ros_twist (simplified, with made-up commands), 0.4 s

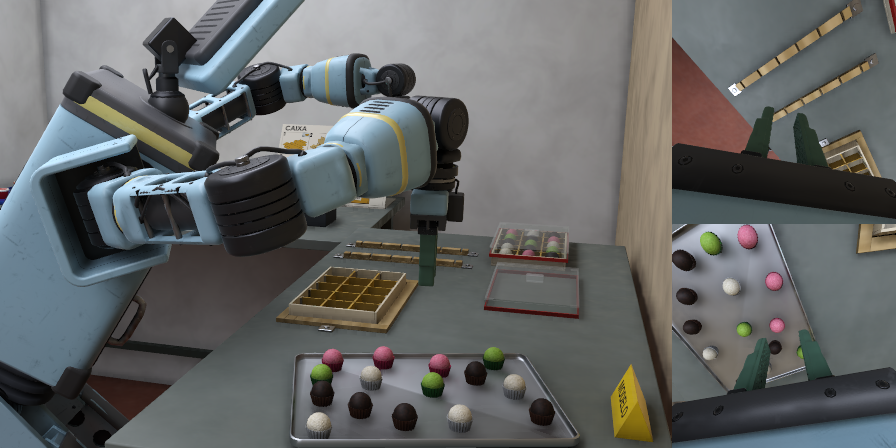R 502 -352 146, -1 1 -100, 30 96 0, 35. L 590 305 172, 0 0 -100, 35 -94 0, 25. Base. Camera 221 -1430 458, 14 97 -22, 99 -14 1

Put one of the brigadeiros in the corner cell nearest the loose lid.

right_twist: {linear: {x: 0.116, y: -0.111, z: -0.100}, angular: {x: -0.01, y: -0.02, z: -0.22}}
right_gripper: {position: 0.036}
left_twist: {linear: {x: 0.000, y: 0.000, z: 0.000}, angular: {x: 0.00, y: 0.00, z: 0.00}}
left_gripper: {position: 0.025}
cmd_vel: {linear: {x: 0.000, y: 0.000}, angular: {z: 0.000}}
